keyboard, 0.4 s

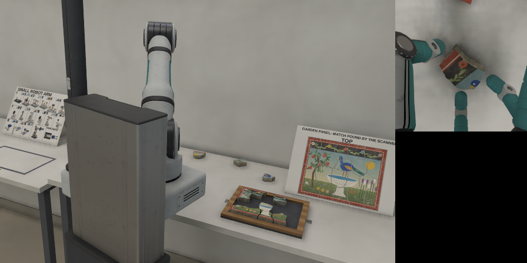R -130 717 1396, 0 100 0, 100 0 9, 68, tips 0 -42 147, 113 -37 129, 25 34 147, -25 34 146, -112 -36 130. Base. Camera 746, 2 33 94, 100 -5 0

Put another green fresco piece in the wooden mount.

> f5 x5 thumb 0 4 0 middle -3 -3 0 ring 2 -2 0 little 1 1 1
